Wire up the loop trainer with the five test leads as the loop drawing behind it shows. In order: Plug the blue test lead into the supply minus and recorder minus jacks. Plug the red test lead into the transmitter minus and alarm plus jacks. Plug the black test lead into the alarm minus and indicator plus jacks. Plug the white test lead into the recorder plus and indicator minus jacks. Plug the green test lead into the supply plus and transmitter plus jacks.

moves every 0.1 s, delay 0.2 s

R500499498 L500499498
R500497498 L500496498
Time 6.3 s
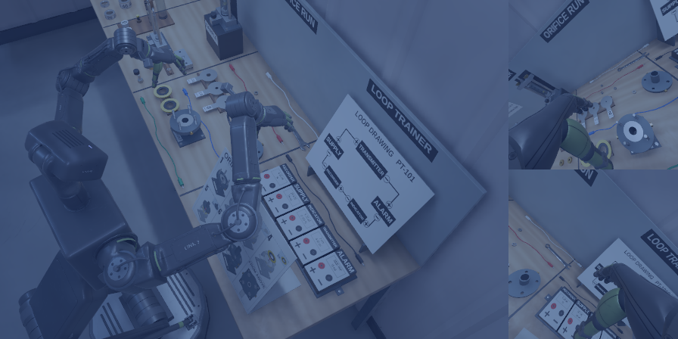C556 R511745451500600499581500559096t515488623i521606624m504606625r487607622l472604602e494728366 L424754522500600500420500440096t515512623i521394624m504394625r487393622l472396602e344751509

R500491498e500493501 L500491499e501492500
R499484499e500485501 L499484499e499484500
R499477499e500478501 L499477498e500479500
R499473498e499476501 L500473498e503477500
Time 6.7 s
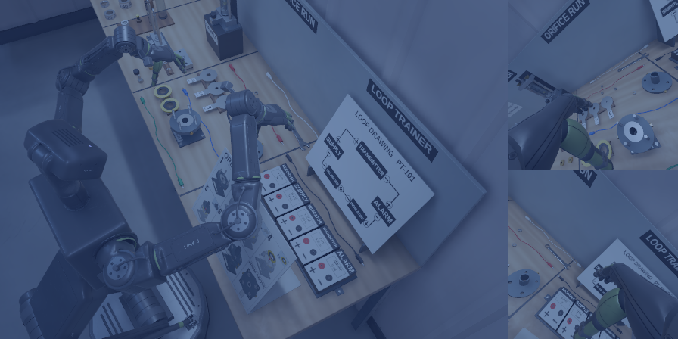C556 R511742451500600499581500559096t515488623i521606624m504606625r487607622l472604602e494727366 L424751522500600499420500440096t515512623i521394624m504394625r487393622l472396602e345749510

R500472498e499475501 L500472498e503476500
R500475498e499476501 L500474498e501477500
R500478498e500479501 L500477499e500479500
R499478498e500479501 L500478499e500479500
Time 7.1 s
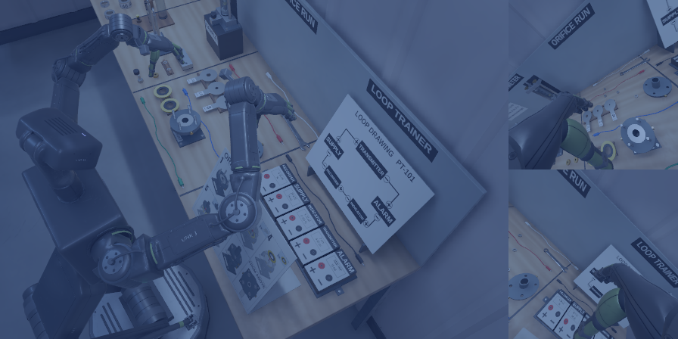C556 R511731451500600499581500559096t515488623i521606624m504606625r487607622l472604602e493716366 L424740521500600499420500440096t515512623i521394624m504394625r487393622l472396602e345739510

R499477499e500479501 L499477498e501479500
R500477498e500478501 L499476498e501478500
R500478498e500479501 L500477498e500478500
R500483498e501482500 L500482498e498480500
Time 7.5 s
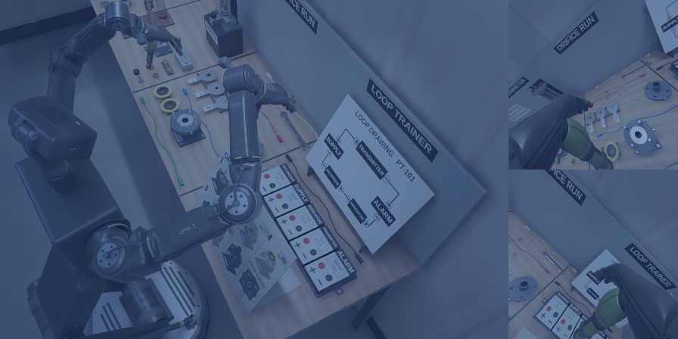C556 R511721451500600499581500559096t515488623i521606624m504606625r487607622l472604602e493707366 L424731522500600499420500440096t515512623i521394624m504394625r487393622l472396602e345730510

R499490498e501488500 L499489498e497487500
hold
R500499498
hold
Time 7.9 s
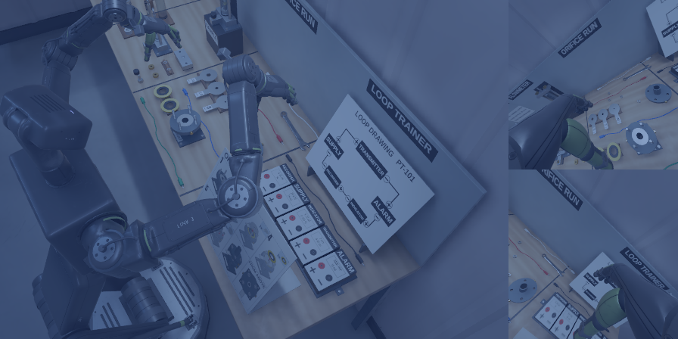C556 R511716451500600499581500559096t515488623i521606624m504606625r487607622l472604602e494699366 L424725522500600500420500440096t515512623i521394624m504394625r487393622l472396602e344722509

hold
L500498498
B500502499
B501508497
B502517494
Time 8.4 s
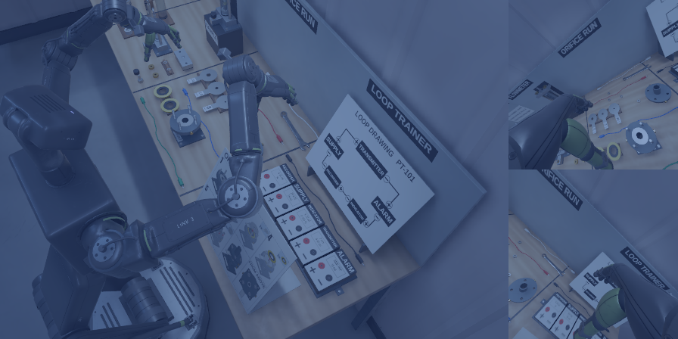C556 R511716451500600499581500559096t515488623i521606624m504606625r487607622l472604602e494699366 L424725521500600499420500440096t515512623i521394624m504394625r487393622l472396602e344722509

B503527491
B504536488
B505544485
B505550482
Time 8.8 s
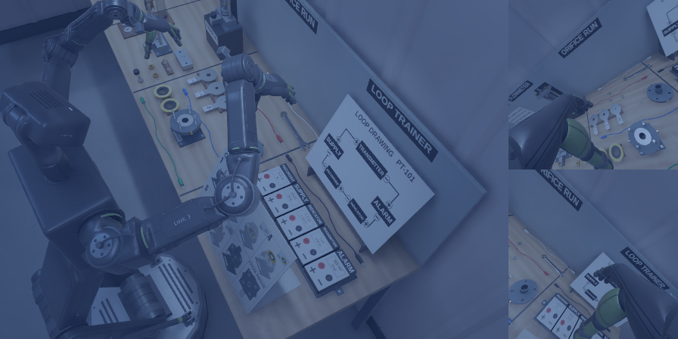C556 R510716453500600500582500558096t515488623i521606624m504606625r487607622l472604602e490699370 L424724525500600500419500442096t515512623i521394624m504394625r487393622l472396602e343722516

B506553481
B506555481
B507556481
R500499498 B506554481
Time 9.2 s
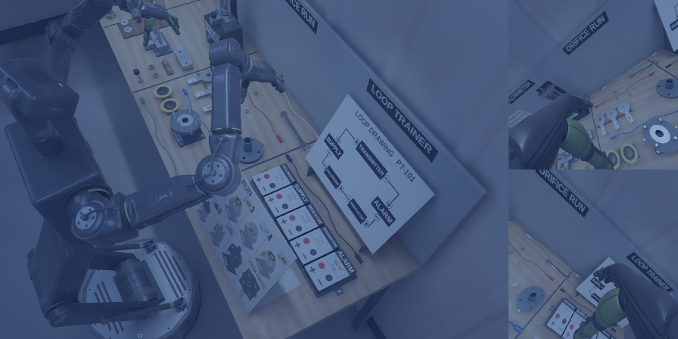C556 R502715466500600499584500554096t515488623i521606624m504606625r487607622l472604602e479699383 L420725543500600499416500446096t515512623i521394624m504394625r487393622l472396602e339722536

B506551482
B505546483
B505541485
B503533488
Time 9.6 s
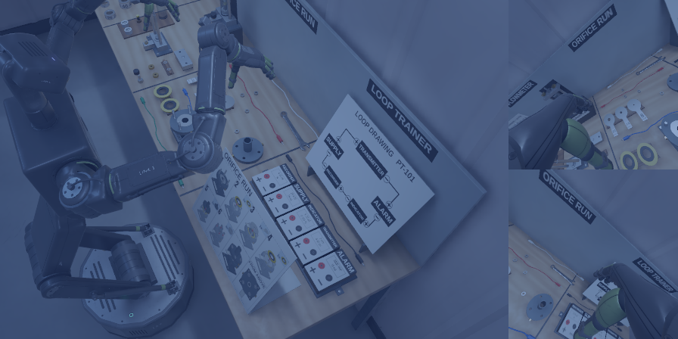C556 R495716481500600499587500549096t515488623i521606624m504606625r487607622l472604602e468699398 L418725561500600499413500451096t515512623i521394624m504394625r487393622l472396602e337722559

B502524492
B501515495
hold
hold
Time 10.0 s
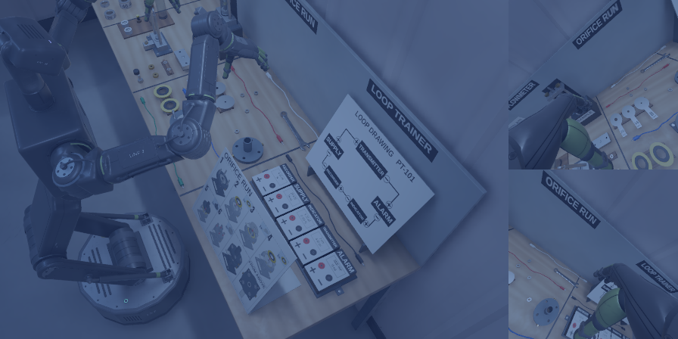C556 R492716489500600499589500545096t515488623i521606624m504606625r487607622l472604602e461699407 L417725573500600499411500454096t515512623i521394624m504394625r487393622l472396602e337721573

B500500500
Lm500502500
Li498500500m500519499r500511501l500502501
Li496500500m500544485r500542494l502524507
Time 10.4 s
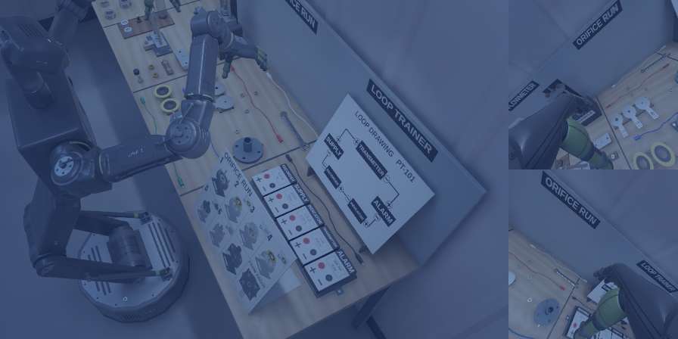C556 R492715489500600499589500545096t515488623i521606624m504606625r487607622l472604602e460699408 L417724573500600500411500454096t515512623i521394624m504394625r487393622l472396602e336721575

Li495500500m501555462r502563467l506554496
Lm502541456r503551448l507561468
Li498500500m502518469l504538454
Lm501504487l502511463
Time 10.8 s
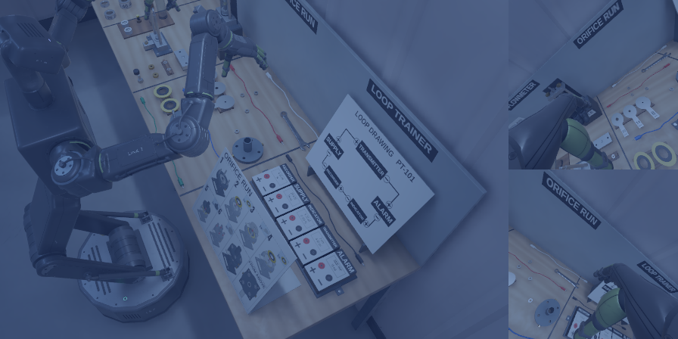C556 R491715490500600499589500545096t515488623i521606624m504606625r487607622l472604602e460699409 L417725574500600499411500454081t515512623i517394624m504438610r488437614l474423609e336722575

Lm501501493l500500484
Lr500500495l501500494
Rm500498500
Ri498500500m500481499r500489501l500498501 Lm500500499r500499497
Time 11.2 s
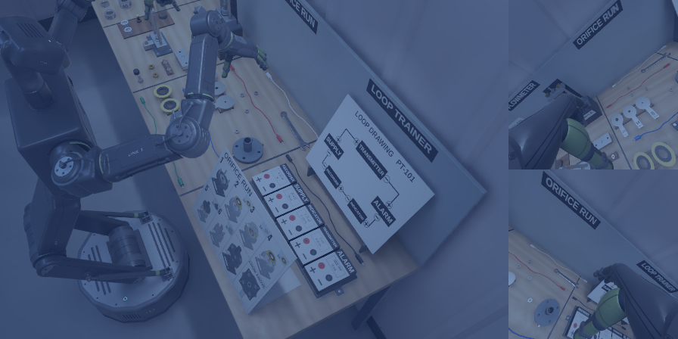C556 R491715490500600499589500545096t515488623i521606624m504606625r487607622l472604602e460699409 L417725574500600500411500454072t515512623i516395624m506456578r490460571l479461562e336722575

Ri496500500m500456485r500458494l502476507
Ri495500500m502445462r502437467l506446496
Rm502459456r503449447l507439468
Ri498500500m502482469r502476456l505461455
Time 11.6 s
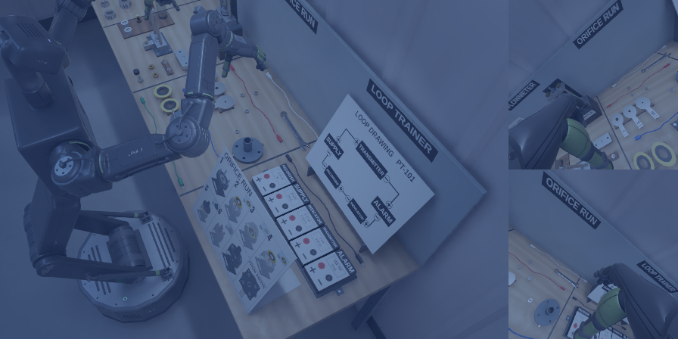C556 R491715490500600499589500545092t515488623i519606624m504584623r487590622l472598605e460699409 L417725574500600499411500454072t515512623i515394624m507456575r490460567l479461559e336722575

Rr501496479l501489465
Rm500499493l500501483
Rr500500498
Rr500501496l501500497
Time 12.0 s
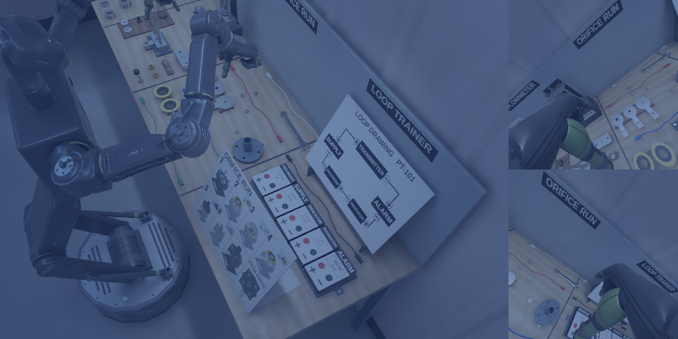C556 R491715490500600499589500545072t515488623i516605624m506544579r490539571l479538566e460699409 L417725574500600499411500454072t515512623i515394624m507456575r490460567l479461559e336722575

R498500500501500501500
R495501504504500502500r500500498
R492502508506500504500r500500499e500499500
R489503511508501506500e499497499
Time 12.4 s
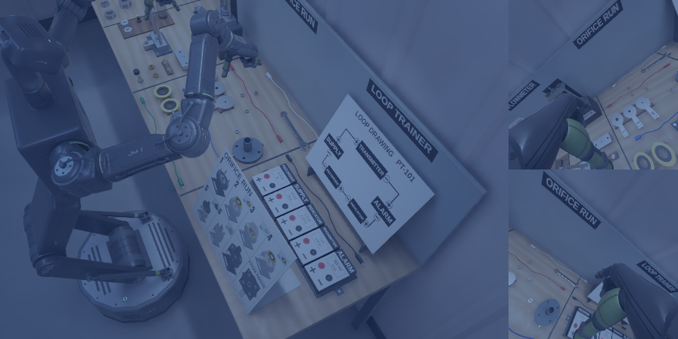C556 R491716490500600500589501545072t515488623i516605624m506544575r490540567l479539560e460699409 L417725574500600499411500454072t515512623i515394624m507456575r490460567l479461559e336722575

R486504514510501508500e500499499
R482505517512501511500e500500499
R479505520514502514500e500499499
R475505521515503517500e500499498
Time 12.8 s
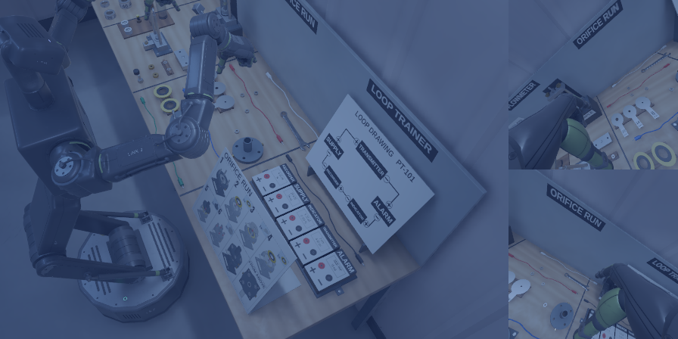C556 R486718496491599511590503544072t515488623i516605624m506544575r490540566l479539560e460699408 L417725574500600499411500454072t515512623i515394624m507456575r490460567l479461559e336722575

R472503522516504520500e500499498
R469501523517506523500e500499497
R468499523517508527500e500500497
R468496521517510532500e500499495
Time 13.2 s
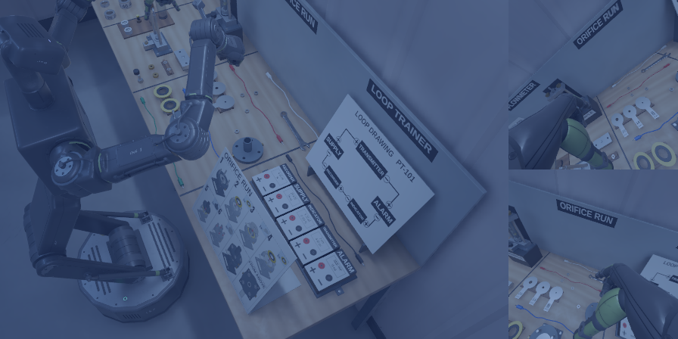C556 R475720507468589532589517542072t515488623i516605624m506544575r490540566l479539560e460698407 L417725574500600499411500454072t515512623i515394624m507456575r490460567l479461559e336722575

R469494520517513537500e500499494
R472490519516515541500e500499495
R477488517514517544500e501502496
R485486515513520548500e501501495
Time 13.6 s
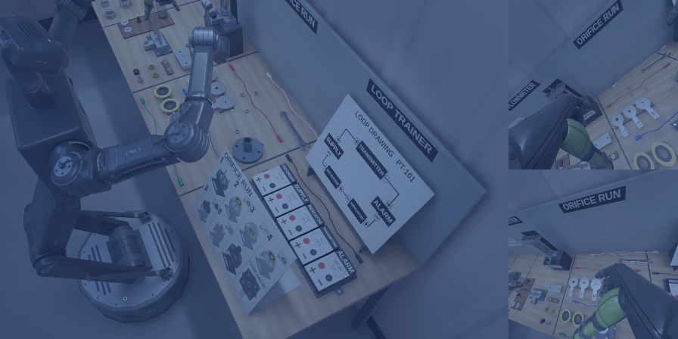C556 R460718518441555558580547536072t515488623i516605624m506544575r490540566l479539560e460697405 L417725574500600499411500454072t515512623i515394624m507456575r490460567l479461559e336722575

R494485512511523552500e500499495
R503485510510524554500e500499495
R512487508509525556500e500500496
R521489505509527558500e499498497
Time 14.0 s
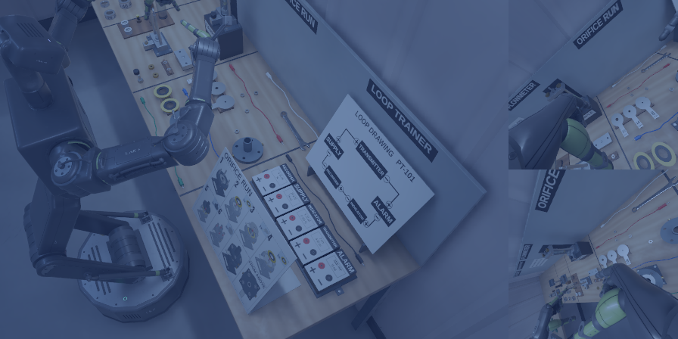C556 R453710526444498583541586530072t515488623i516605624m506544575r490540566l479539560e460696402 L417725574500600499411500454072t515512623i515394624m507456575r490460567l479461559e336722575

R527493503509528559500e498496499
R531495501509529559500e498494502
R532498499509530557500
R530500497511530555500
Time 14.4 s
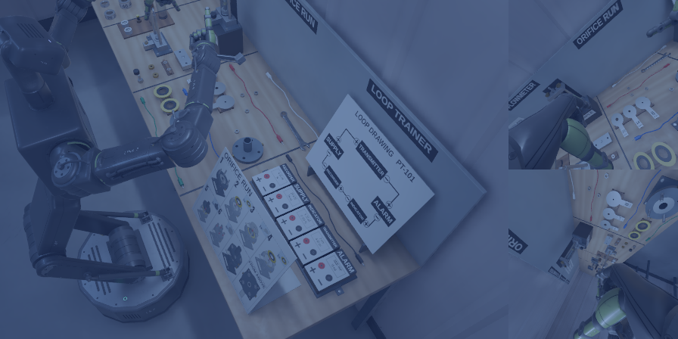C556 R464705530502461592474589538072t515488623i516605624m506544575r490540566l479539560e459695401 L417725574500600499411500454072t515512623i515394624m507456575r490460567l479461559e336722575

R525503495512530552500e494489511
R519504493512531549500e491484514
R512505490512531545500e489482516
R505509488512531541500e488482517
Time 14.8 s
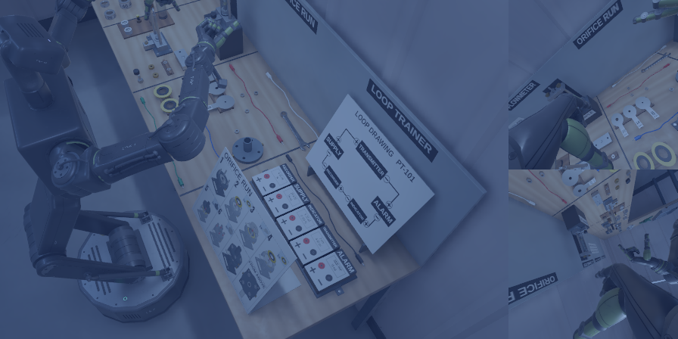C556 R480706529568479570442543569072t515488623i516606624m506544575r490540566l479539560e457691404 L417725574500600499411500454072t515512623i515394624m507456575r490460567l479461559e336722575

R498511486511530537500e487483518
R492513483510531534500e486483519
R488515479508531530500e485483519
R484516476507531526500e484484518
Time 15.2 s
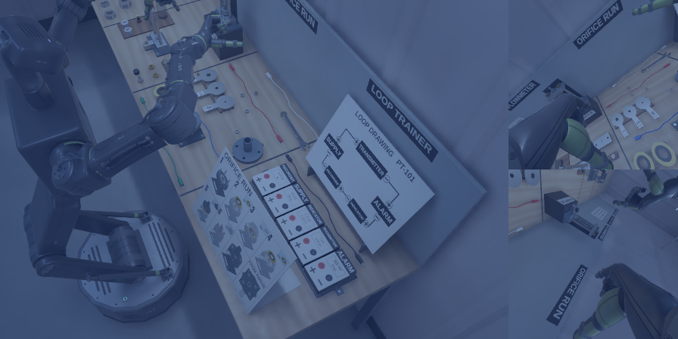C556 R484712523592523531468499595072t515488623i516605624m506544575r490540566l479539560e452683410 L417725574500600499411500454072t515512623i515394624m507456575r490460567l479461559e336722575

R481516474505530522500e484486517
R479515472504530518500e484487516
R478513470502529515500e485488515
R477511470501527512500e486489514
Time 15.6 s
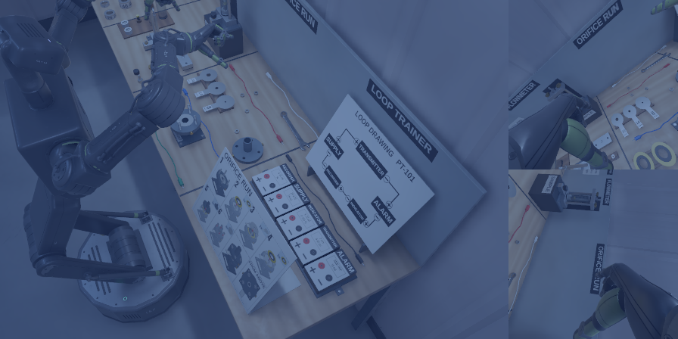C556 R478720512582557494518485597072t515488623i516606624m506544575r490540566l479539560e446676417 L417725574500600499411500454072t515512623i515394624m507456575r490460567l479461559e336722575

R477509471500525509500e486491513
R477507472500523507500e487492512
R478504474499521505500e488493511
R481502477498518503500e489494510
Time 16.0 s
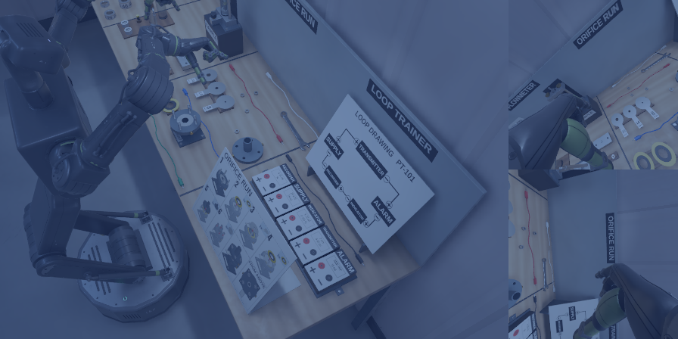C556 R468726498562571466557489581072t515488623i516606624m506544575r490540566l479539560e440671422 L417725574500600499411500454072t515512623i515394624m507456575r490460567l479461559e336722575

R483501480498516502500e490496509
R486500483498513501500e492497507
R488499486499510501500
R491499489499507500500
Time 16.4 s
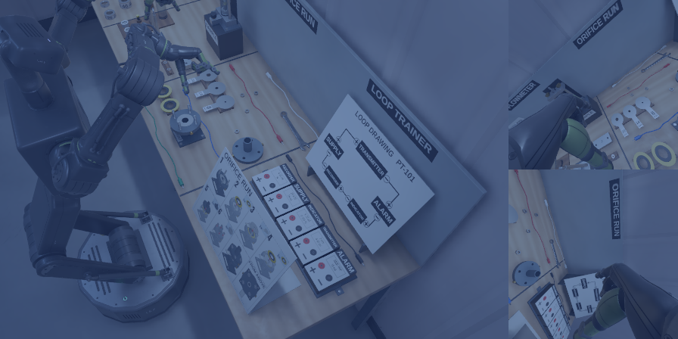C556 R459728487546573449578494562072t515488623i516606624m506544575r490540566l479539560e435668425 L417725574500600499411500454072t515512623i515394624m507456575r490460567l479461559e336722575

R495499492499505500500
R498499496
hold
hold
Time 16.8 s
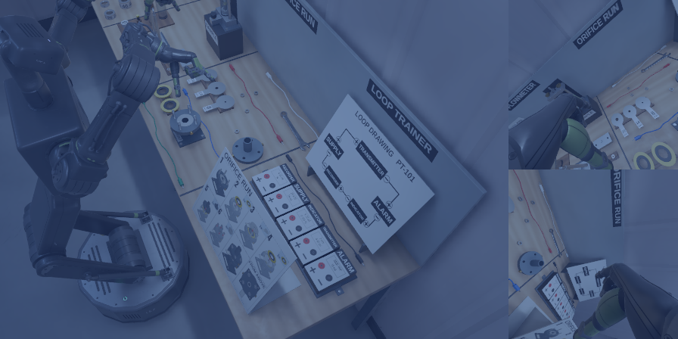C556 R455728483540572443585495552072t515488623i516606624m506544575r490540566l479539560e433667426 L417725574500600499411500454072t515512623i515394624m507456575r490460567l479461559e336722575

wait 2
R499499498
R499499497
R499498496
R499498497
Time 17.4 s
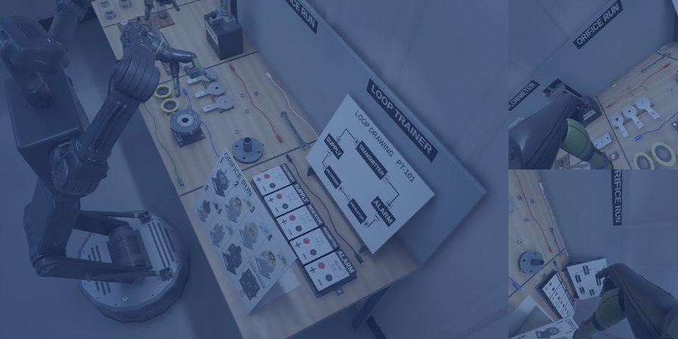C556 R455728483539572442585495552072t515488623i516606624m506544575r490540566l479539560e433667427 L417725574500600499411500454072t515512623i515394624m507456575r490460567l479461559e336722575

hold
hold
R501502498t500506502i500494502 L500501498501500500500t500494502i500506502
R502507496t500512501i500489501 L501504497502500501500t500488501i500511501
R505513494i500488501 L502508495503500501500i500512501
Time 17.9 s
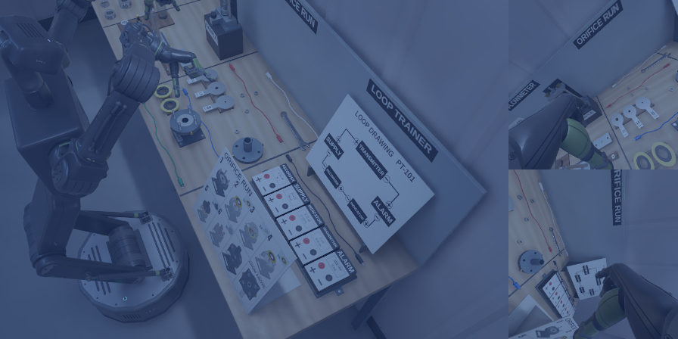C556 R455727482539572442585495552072t515488623i516605624m506544575r490540566l479539560e433667426 L417725574500600500411500454072t515512623i515395624m507456575r490460567l479461559e336722575

R507519493t500511499i500489496 L503512494504500502500t500489499i500511496
R509524492t500509495i500488489 L503515493505500502500t500491495i500512489
R510527490t500511489i500487483 L504518493506500503500t500489489i500513483
R510528490t501511483i501489486e509510502 L504519493506500503500t501489483i501511486
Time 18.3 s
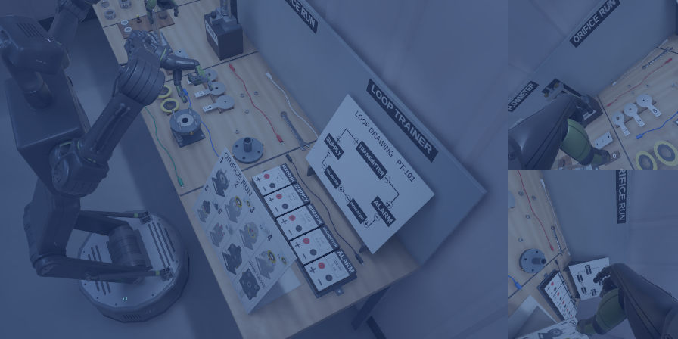C556 R457735480539572442585495552049t515502624i516589623m506544575r490540566l479539560e435669426 L418729573498600505411500454049t515498624i516411623m507456575r490460567l479461559e337723575

R510529490t501510487i501490493e508510504 L504518492506500503500t501490487i501510493
R510528491t501512492i501491498 L504518492506500503500t501488492i501509498
R510528491t499503498i500498499m500500499l500500499 L504519492506501502500t499497498i500502499m500500499r500500499
R510529490t501512496i502490496m500500497r500501498l500500498 L505519492506501502500t501488496i502510496m500500497r500500497l500499498
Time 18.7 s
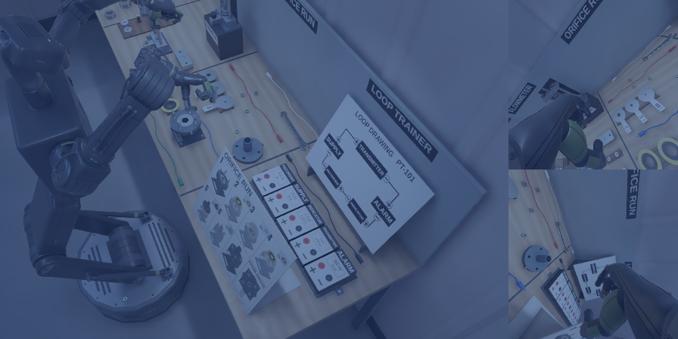C556 R462747477539572442585495552027t517517608i516574608m506544575r490540566l479539560e440674427 L420738570493599513411500454027t517483608i516426608m507456575r490460567l479461559e338725575

R510528490t500502500i500498500m501500500r500501500l500500499e518525499 L505518493506500503500t500498499i500502500m499500500r500500499l500499500
R511528490i500499501m500500501r500500501l500500501e519527498 L504519493506500503500i500501501m500500501l500500501
R511529490t500499500i500500501r500500501l500500501e518528498 L504519492506500503500t500502501i500500501
R510528490t501509497i502491496m500500498r500500498l500500499e517528497 L504518492506500503500t501491498i502509497m500500498r500500499l500500499
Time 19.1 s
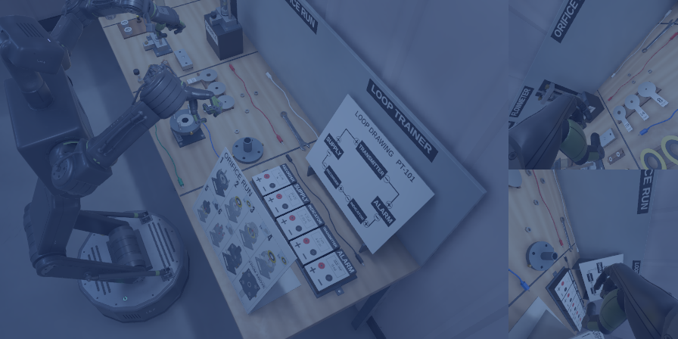C556 R466760473539572442585495552015t517525606i517567606m506543573r490541565l479539559e446681427 L422747568489597522411500455015t517475605i517433606m506456573r490460565l479461558e341727575

R510529490t500501500i500501500m501500500r500500499l501500500e514527498 L504519493506500503500t500499501i500499501m499500500r500500501l500500501
R510528490500500499500m500500501r500500501e515530495 L504519493506500503500m500500501l500500501
R510528490m500500501r500500501l500500501e515533494 L504519493506500503500l500500501
R510529490i499502501e514533492 L504519492506500502500i499498500
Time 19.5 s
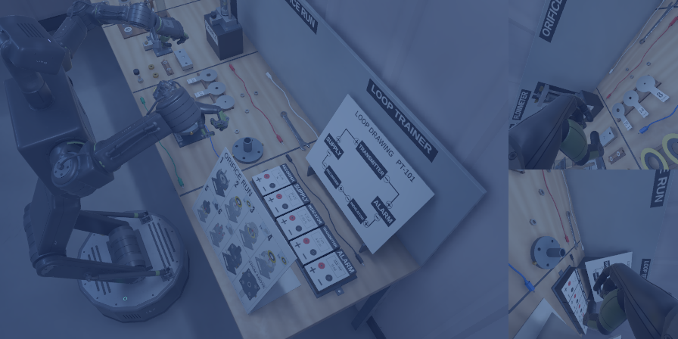C556 R471773470539572443585495552012t517528605i518565606m507543573r490540565l479539559e453693425 L424755566484594531411500455012t517472605i518435607m506456573r490460566l479461559e345730574

R511528490e511531492 L504519492506500502500
R511528490e510534491 L504519493507500503500
R510528490500500500500e508532492 L504519493506500503500
R509526491 L504517493505500502500
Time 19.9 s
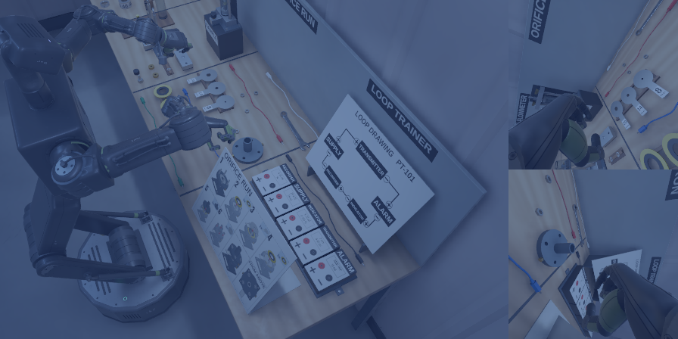C556 R476786466540572443585495552017t517525606i517569608m506543574r490540566l478539560e459707422 L426764564481590539411500455017t517475607i517431608m506456575r490460566l479461560e349734574

R508521492 L503514494505500502500
R505515494 L502510496504500502500
R502509496 L501505497
L500501498
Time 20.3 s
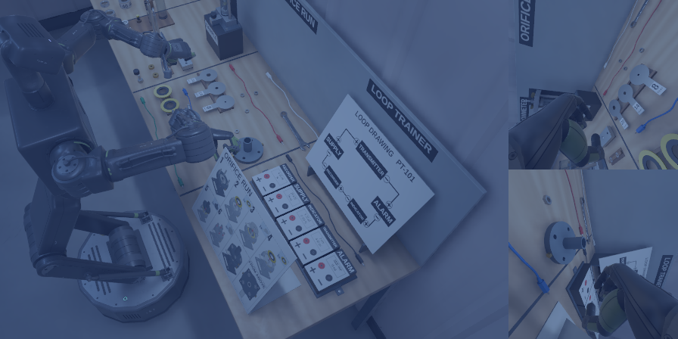C556 R480796463539572442585495552017t517525606i517569608m506543574r490540566l478539560e462717419 L428772562477586546411500455017t517475607i517431608m506456575r490460566l479461560e354737572

R500500499 L499500498
hold
hold
R499499498
hold
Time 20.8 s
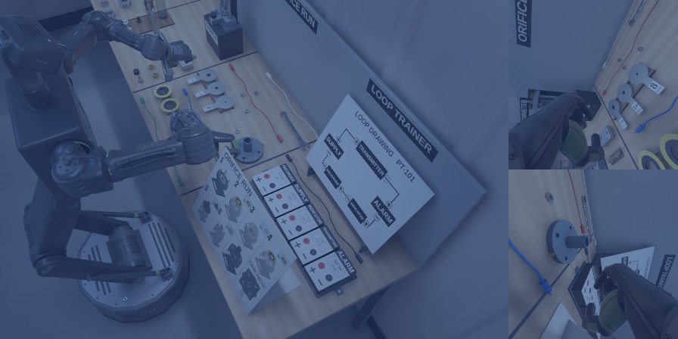C556 R480798462539572443585495552017t517525606i517569608m506543574r490540566l478539560e462719418 L428773562477585547411500455017t517475607i517431608m506456575r490460566l479461560e355738572

hold
hold
L499498498
L499497498
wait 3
R498504501
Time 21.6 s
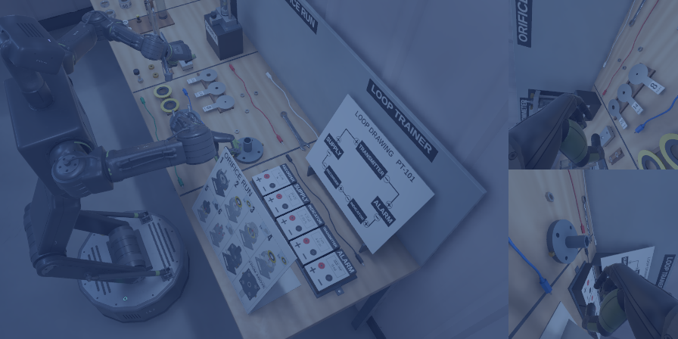C556 R480798462539572443585495552017t517525606i517569608m506543574r490540566l478539560e462719418 L428772562477585547411500455017t517475607i517431608m506456575r490460566l479461560e355738572

R496511502
R493521505e498524507 Le501500500
R492530507e498540504
R491536507500499499500e495545506
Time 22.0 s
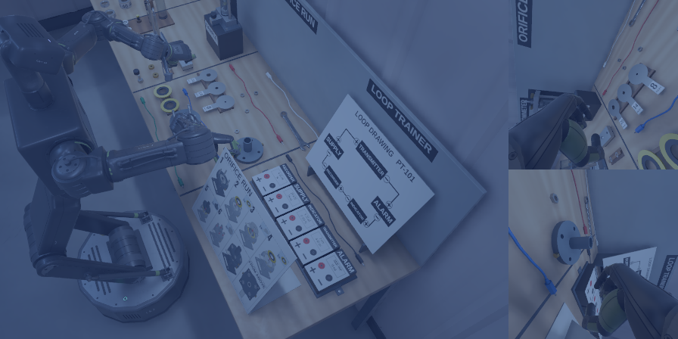C556 R479802463539572443585495552017t517525606i517569608m506543574r490540566l478539560e462720419 L428772562477585547411500455017t517475607i517431608m506456575r490460566l479461560e355738572

R492536506e493540506
R494531504e493534503
R497524501e494525501
R499516500
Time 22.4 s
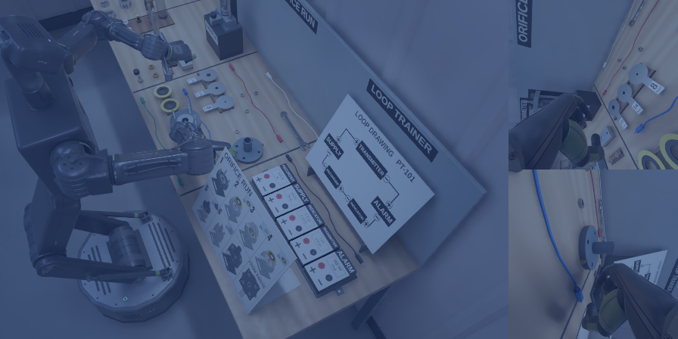C556 R475817467540571443585495553017t517525606i517569608m506543574r490540566l478539560e460737422 L428772562477585547411500455017t517475607i517431608m506456575r490460566l479461560e355738572

R499510500
R499506499
R500504498e499507497
Rt503499501
